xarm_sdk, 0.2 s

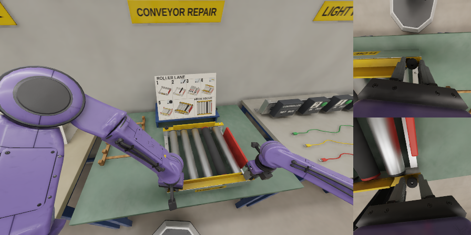R 366 -344 93, 0 0 -100, 19 -98 0, 34. L 300 31 93, 0 0 -100, 6 100 0, 34. Base. Camera 133 3 689, 72 3 -69, 4 -100 0
right.set_servo_cartesian([365.5, -343.8, 93.4, 179.8, 0.0, 10.8])
right.set_gripper_position(310)
left.set_servo_cartesian([299.6, 30.8, 92.7, -180.0, -0.1, 176.8])
left.set_gripper_position(310)
base.move(0.0, 0.0, 0.0)

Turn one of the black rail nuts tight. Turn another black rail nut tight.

right.set_servo_cartesian([365.6, -344.0, 93.3, 179.8, 0.0, 39.5])
left.set_servo_cartesian([299.6, 30.8, 92.4, -180.0, -0.1, 205.3])
